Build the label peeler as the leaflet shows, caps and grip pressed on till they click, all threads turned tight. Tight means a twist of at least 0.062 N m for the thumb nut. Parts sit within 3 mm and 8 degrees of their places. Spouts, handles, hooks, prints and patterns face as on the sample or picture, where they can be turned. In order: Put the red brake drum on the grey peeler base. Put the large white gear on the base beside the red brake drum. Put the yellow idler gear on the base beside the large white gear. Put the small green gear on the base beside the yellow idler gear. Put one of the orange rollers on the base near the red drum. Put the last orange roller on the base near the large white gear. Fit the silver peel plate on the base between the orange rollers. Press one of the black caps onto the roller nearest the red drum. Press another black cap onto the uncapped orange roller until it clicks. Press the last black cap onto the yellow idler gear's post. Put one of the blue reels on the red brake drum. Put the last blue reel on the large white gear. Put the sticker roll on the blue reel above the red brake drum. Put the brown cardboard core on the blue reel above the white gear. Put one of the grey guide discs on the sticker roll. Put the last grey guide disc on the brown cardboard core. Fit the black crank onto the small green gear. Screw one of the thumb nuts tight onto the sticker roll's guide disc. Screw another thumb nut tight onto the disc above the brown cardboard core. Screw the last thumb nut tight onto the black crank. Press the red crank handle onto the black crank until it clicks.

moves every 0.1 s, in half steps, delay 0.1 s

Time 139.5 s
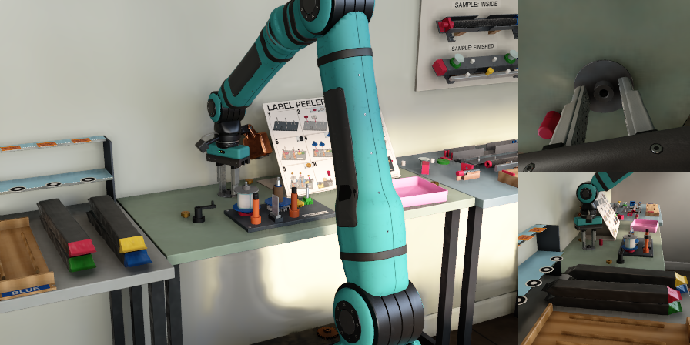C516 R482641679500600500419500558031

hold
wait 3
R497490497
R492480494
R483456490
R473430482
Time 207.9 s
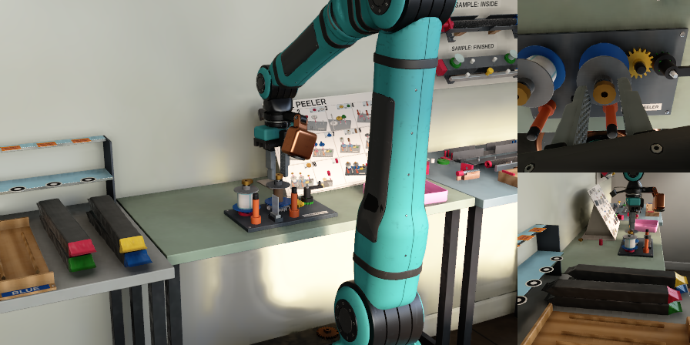C516 R514620644500600500575500566029

R500500498500382500500
R500498498500372500500
R500498498500370500500
R501498498502370500500
R501498498502370500500
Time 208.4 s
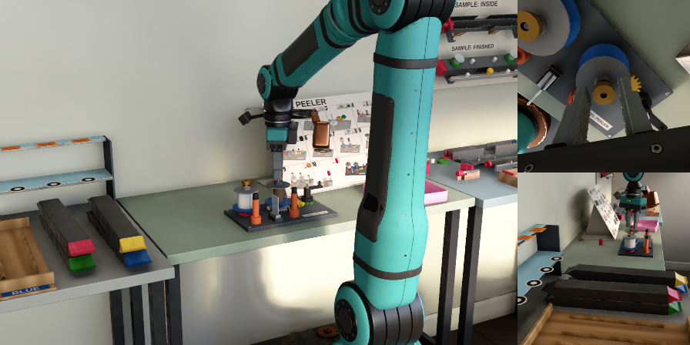C516 R514620644500600500501500600029

R501498498500370500500
R500498500500370500500
R500498500500370500500
R500498500502370500500
R501496498500370500500
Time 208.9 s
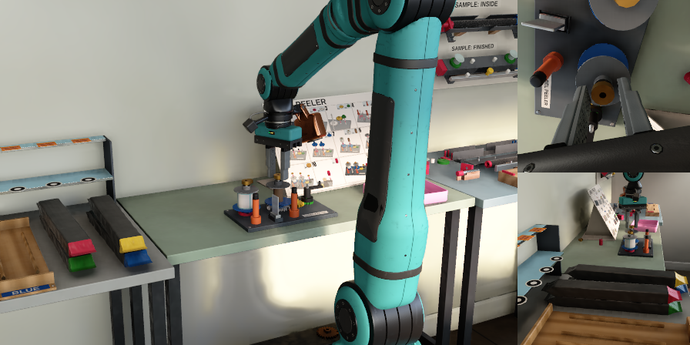C516 R514620644500600500411500546029

R501498498500370500500
R501498498500370500500
R501498498500370500500
R500498498500370500500
R500498500500370500500
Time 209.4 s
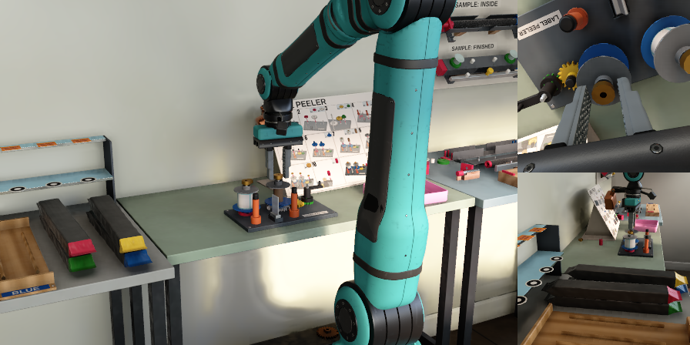C516 R514620644501600500413501451029

R500498500500370500500
R502498500500370500500
R501498498500370500500
R501498498500370500500
R501498498498370500500
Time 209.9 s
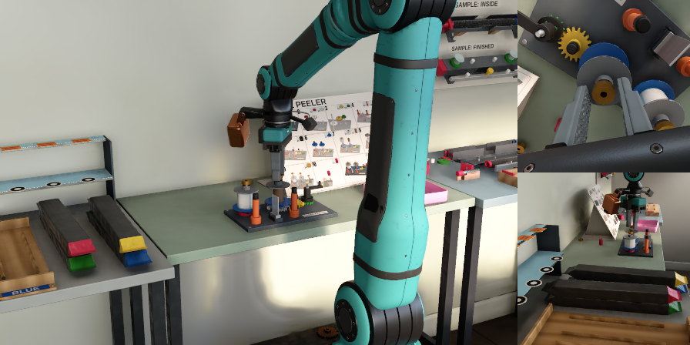C516 R514620644501600501484501401029

R500498500498370500500
R500498500498370500500
R500498500500370500500
R501496498500380500500
R501498498500418500500
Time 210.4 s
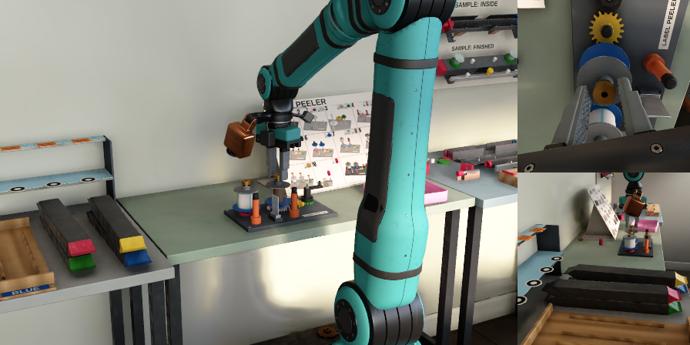C516 R514620644500600500574500433029

R501498498500460500500
hold
hold
hold
R500498500500500500486
hold
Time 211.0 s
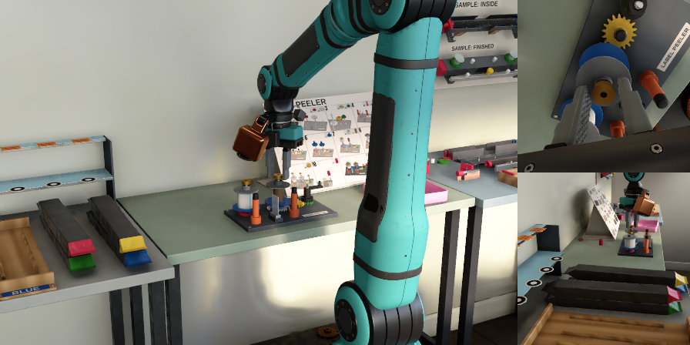C516 R514620644500600500589500455029

hold
hold
R500498500500510500492
R500498500500550500500
R500498500500592500500
R500498500500620500500
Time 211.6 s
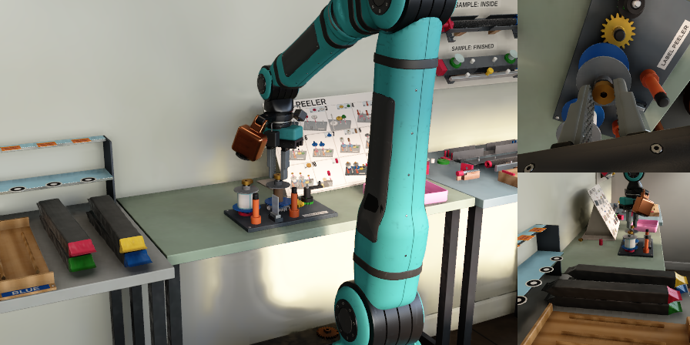C516 R514620644500600500581500442021

R500498500500630500500
R500498500500632500500
R500498500502632500500
R500498500502630500500
R500496500502630501500
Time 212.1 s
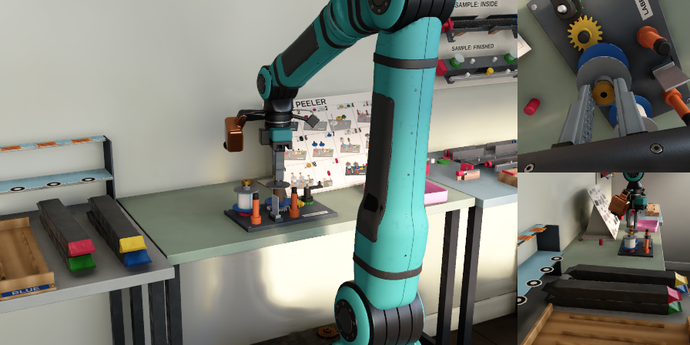C516 R514620644500600500507500400021

R500496500502632501500
R500496500502632501500
R500496500502632500500
R500496500502630500500
R500496500502630500500
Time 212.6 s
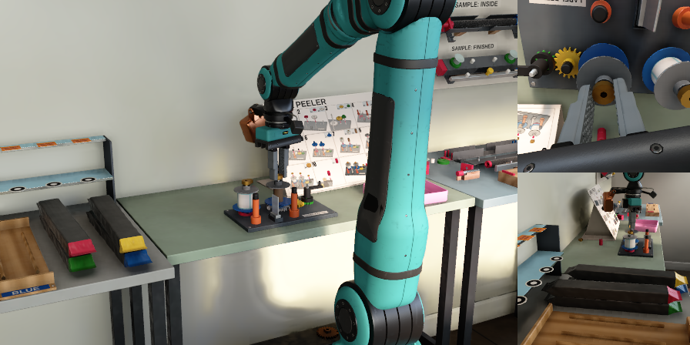C516 R514620644500600500415500448021

R500496500502630500500
R500496500502632500500
R500496500502632500500
R500496500502632500500
R500496500500630500500
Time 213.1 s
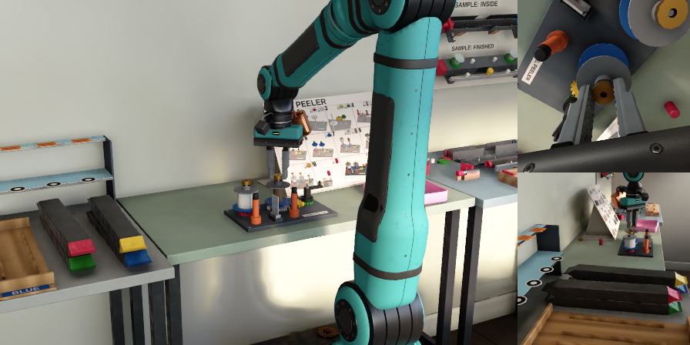C516 R514620644500600500410500544021

R500496500500630500500
R500496500500630500500
R500496500502632500500
R500496500502632500500
R500496500500630502500
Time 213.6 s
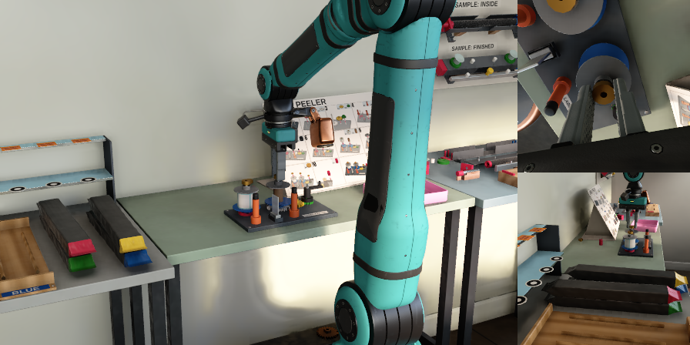C516 R514620644500600500488500599021

R500496500500630502500
R500496500500630502500
R500496500500622500500
R500496500500582500500
R500496500502540500500
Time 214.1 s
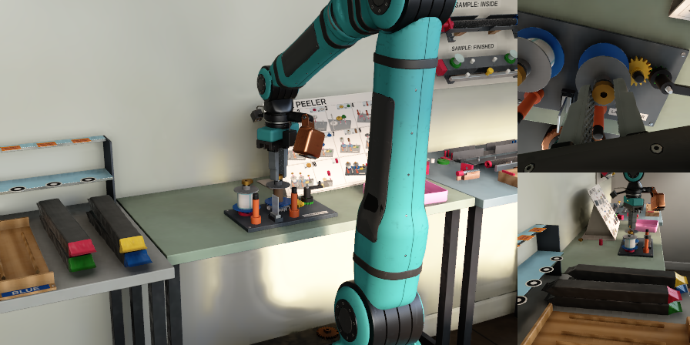C516 R514620644500600500569500572021

hold
hold
hold
R500496500500500500510
R500496500500500500508
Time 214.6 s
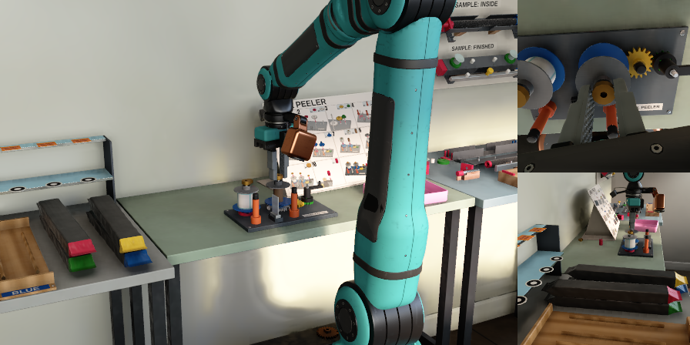C516 R514620644500600500581500559023

hold
hold
R500498498502490500500
R500498498502450500500
R501498498500408500500
R501498498500380500500
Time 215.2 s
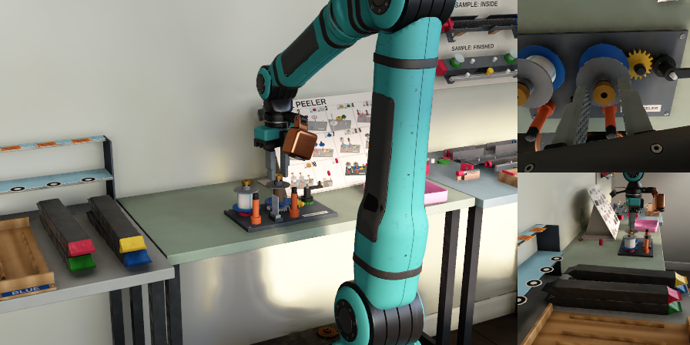C516 R514620644501600500576499565029

R502498500500372500500
R500498500500370500500
R500498500500370500500
R500498498500370500500
R501498498500370500500
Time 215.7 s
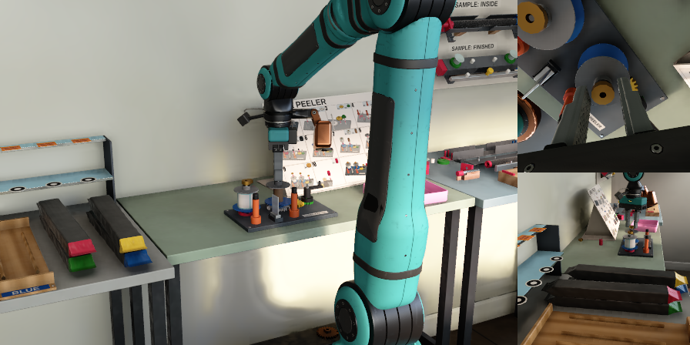C516 R514620644500600500481500598029

R501498498502370500500
R501498498502370500500
R500498498500370500500
R500496498500370500500
R500498500500370500500
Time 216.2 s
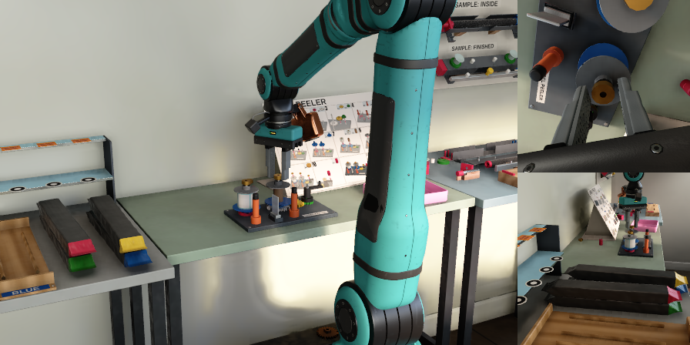C516 R514620644500600500407500537029

R501498498500370500500
R501498498500370500500
R501498498500370500500
R502498500500370500500
R502498500500370500500
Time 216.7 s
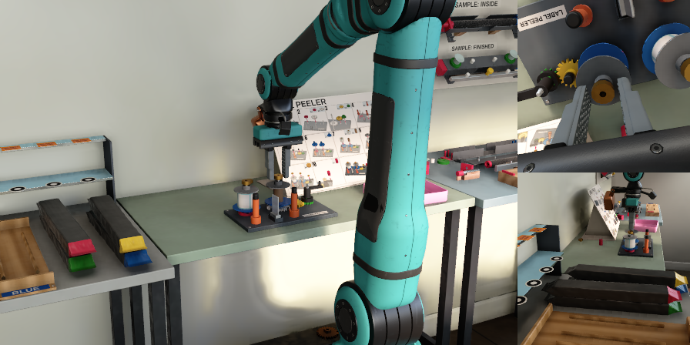C516 R514620644501600500413500451029

R500498500500370500500
R500496498500370500500
R500498498500370500500
R501498498500370500500
R502498500498372500500
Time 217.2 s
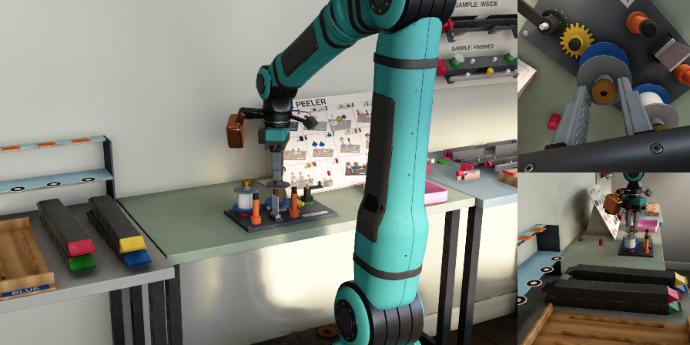C516 R514620644501600501504501400029

R502498500498372500500
R500498500500370500500
R500498498500380500500
R501498498500418500500
hold
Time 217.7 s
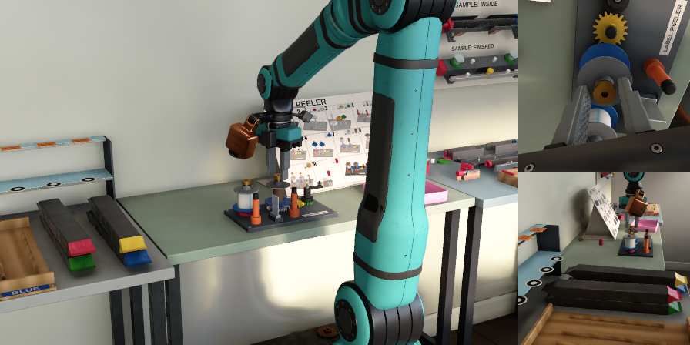C516 R514620644500600501580501440029

R502498500500490500500
hold
hold
R500498498500500500486
hold
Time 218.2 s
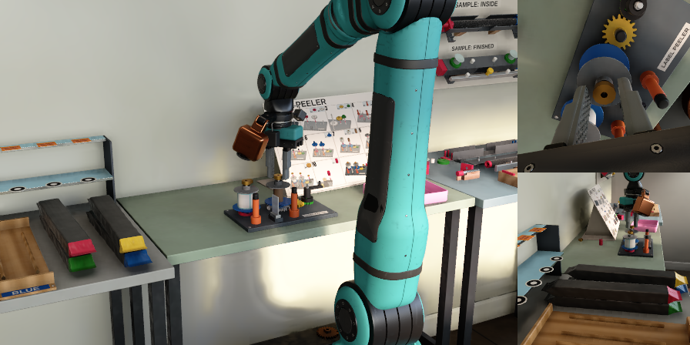C516 R514620644500600500589500454022

hold
hold
R500498498500512500492
R500498498500550500500
R500498498500590500500
R500498498500620500500
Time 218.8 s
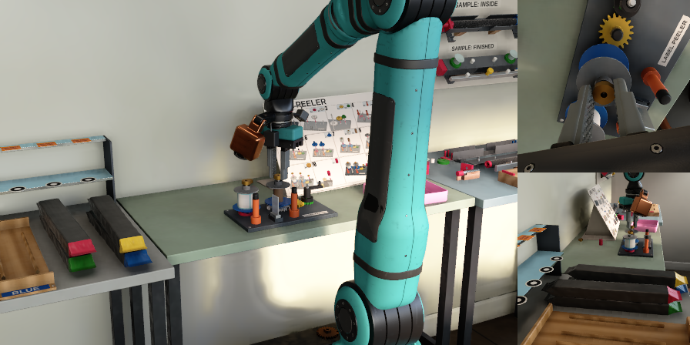C516 R514620644500600500575500434021

R500498498500630500500
R500498498500632500500
R498498499500630502500
R498498499500630502500
R498498499500632502500
